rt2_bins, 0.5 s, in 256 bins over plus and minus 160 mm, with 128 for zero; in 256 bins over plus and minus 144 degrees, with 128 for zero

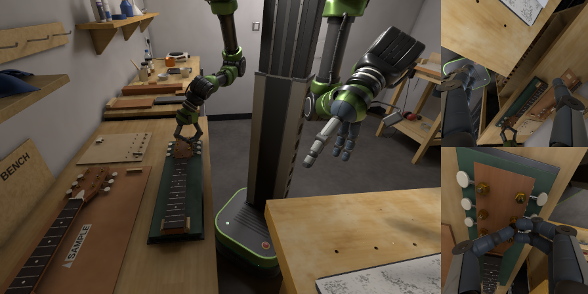R 329 -208 60, 10 8 -99, -85 52 -4, 0, tips 0 -9 130, 12 10 131, -12 6 130. L 440 324 273, 27 -9 -96, 91 -31 29, 126, tips 0 75 145, 12 -74 147, -12 -74 147. Base. Camera 880 360 557, -67 -49 -56, -58 81 -2

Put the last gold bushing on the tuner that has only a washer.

0 128 128 126 128 128 128 254 128 128 128 128 128 128 128 128 128 128 128 128 128 128 128 0 128 128 128 128 128 128 128 128 128 128 128 128
